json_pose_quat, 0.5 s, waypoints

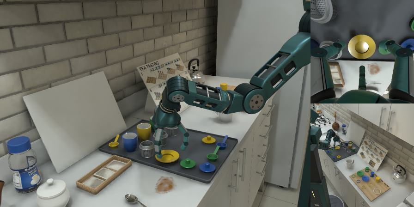R 614 -80 58, 1 1 -100, -22 98 1, 94, tips 0 -55 152, 48 28 152, -48 28 152. Base. Camera 899 746 539, -27 -90 -34, -95 30 -5
{"arm": {"position": [0.614, -0.080, 0.058], "rotation": [0.004, -0.109, 0.994, 0.003], "gripper": 0.094, "thumb": [0.000, -0.055, 0.152], "index": [0.048, 0.028, 0.152], "middle": [-0.048, 0.028, 0.152]}, "base": [0.000, 0.000, 0.000]}

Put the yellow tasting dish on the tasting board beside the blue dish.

{"arm": {"position": [0.615, -0.081, 0.029], "rotation": [0.009, -0.113, 0.993, 0.006], "gripper": 0.095, "index": [0.048, 0.027, 0.152]}}
